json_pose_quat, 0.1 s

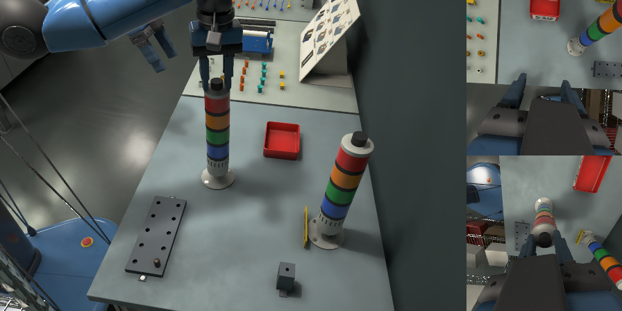R 634 53 1116, 0 0 -100, 96 28 0, 37. L 478 228 1063, 47 -8 -88, -17 -98 0, 68. Base. Camera 715 -572 1503, -5 72 -69, 100 9 2
{"right": {"position": [0.634, 0.053, 1.116], "rotation": [0.000, -0.600, -0.800, -0.001], "gripper": 0.037}, "left": {"position": [0.478, 0.228, 1.063], "rotation": [0.021, 0.966, -0.085, 0.245], "gripper": 0.068}, "base": [0.000, 0.000, 0.000]}

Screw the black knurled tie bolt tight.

{"right": {"rotation": [0.001, -0.408, -0.913, -0.001]}}
